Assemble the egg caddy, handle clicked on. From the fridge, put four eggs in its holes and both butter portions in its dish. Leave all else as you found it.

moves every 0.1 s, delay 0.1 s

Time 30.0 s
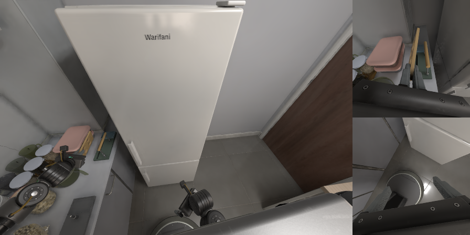C544 R511699286470594517562505578110e569644212 L360659337473550582592540506008e365616220

L512485438506502521500
L512493436505500520500
L513498435503499519500
L514504434502497519500
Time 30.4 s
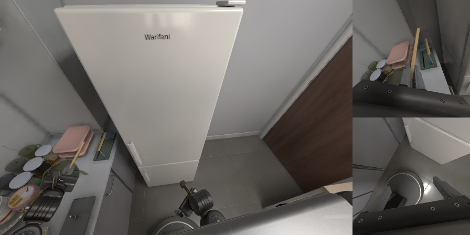C544 R511699286470594517562505578110e569644211 L366654312464535586577563507008e365612198

L514508436501496519500
L515514436499495518500
L515518437498494518500
L515522438497492518500e547513463
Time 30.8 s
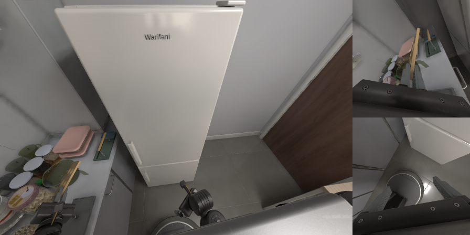C544 R511699286470594517562505578110e569644211 L372658286452526584559580509008e378616179

L516526440496491518500e549514469
L516531442494490519500e554516475
L516535444493489519500e567519477
L515538448493487520500e577523484
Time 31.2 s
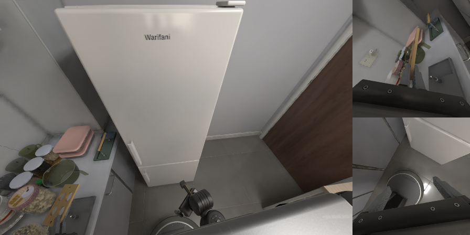C544 R511699286470594517562505578110e569644211 L378669262437517576536593509008e398621166

L514540452492486519500e581524495
L511534463493488516500e572521505
L508527475494490512500e554516511
L504516487
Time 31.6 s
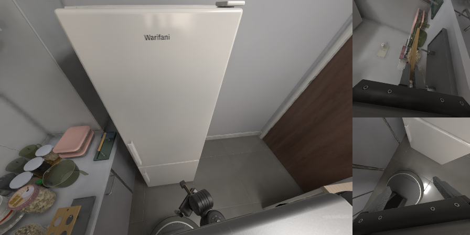C544 R511699286470594517562505578110e569644211 L383683245423506563511599503008e428630163

L501506496499498502500
hold
hold
L500499500
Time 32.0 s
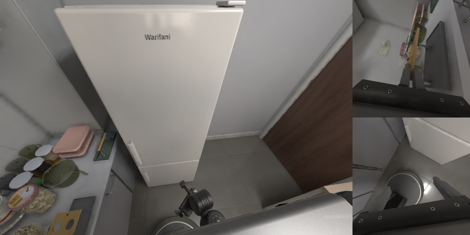C544 R511699286470594517562505578110e569644211 L384686242420505560507600501008e435633166

hold
hold
L500502501
L501505501
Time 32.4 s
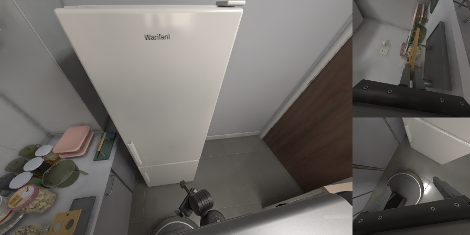C544 R511699286470594517562505578110e569644211 L384686242420505560507600501008e435632165

L501506501
L501506500
L501505500
L501506500
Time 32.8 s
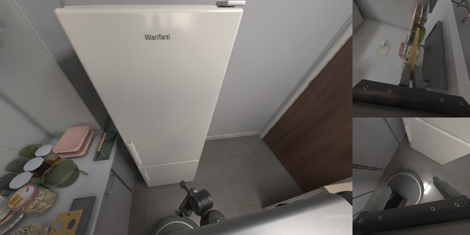C544 R511699286470594517562505578110e569644211 L384688243420505560507600501008e436634167

L500506500
L500507500
L500509500
L500511500
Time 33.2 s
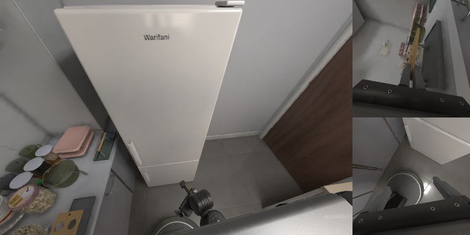C544 R511699286470594517562505578110e569644211 L384690243420503560504600501008e436635169

L499500500500500499500
L499499500499500497500
hold
hold
